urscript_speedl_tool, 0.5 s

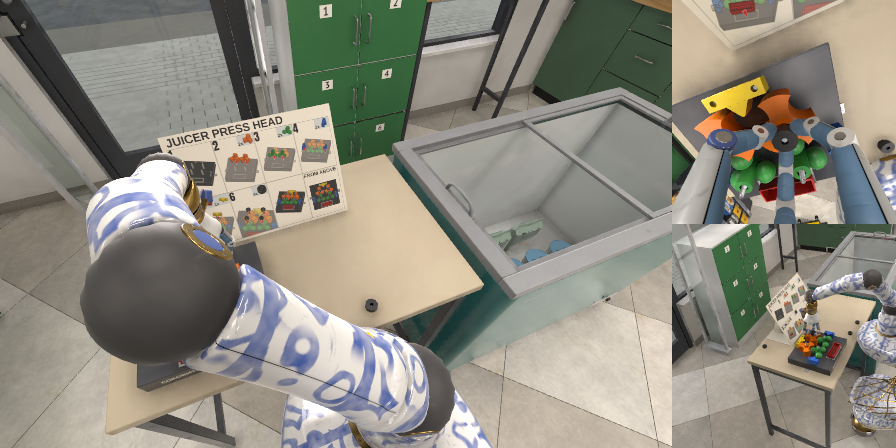R -268 580 361, 0 100 1, 87 0 -49, 21, tips 0 -17 145, 18 6 146, -15 12 146. Base. Head -21 51. Camera 693, 0 78 63, 100 0 0

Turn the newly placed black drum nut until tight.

speedl(in_tool([0.001, 0.000, -0.005, 0.00, 0.00, 0.00]), a=5)
rq_move(208)
set_thumb([-0.003, -0.047, 0.023])
set_index([0.084, 0.003, 0.049])
set_middle([-0.052, 0.067, 0.053])
set_base([0.000, 0.000, 0.000])
set_head([0.00, 0.00])
